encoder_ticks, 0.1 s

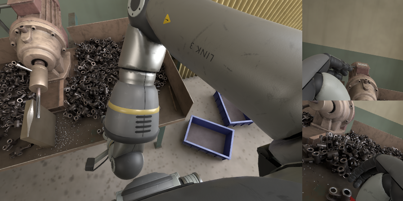R joints 108 -14 -145 123 -164 96 -4, 432 87 31, 31 36 -88, 95 -10 29, 35, tips 13 14 105, 18 63 106, 3 61 105, -10 63 102, -23 62 92. L joints 16 29 50 141 74 -78 44, 481 329 340, 52 -69 -51, -86 -42 -30, 81, tips 13 10 103, 18 -89 104, 3 -89 105, -11 -90 102, -24 -88 86. Torso joints 193. Camera 228 -18 512, 48 -14 -87, -28 -96 0
3275,1886,396,3444,181,3145,2004,35,13,14,105,18,63,106,3,61,105,-10,63,102,-23,62,92,2233,2376,2621,3649,2895,1162,2554,81,13,10,103,18,-89,104,3,-89,105,-11,-90,102,-24,-88,86,193

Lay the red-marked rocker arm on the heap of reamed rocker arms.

3271,1875,385,3426,183,3134,2014,26,13,19,105,18,57,106,3,56,105,-10,58,102,-23,57,92,2234,2377,2622,3649,2896,1162,2555,81,13,10,103,18,-89,104,3,-89,105,-11,-90,102,-24,-88,86,192
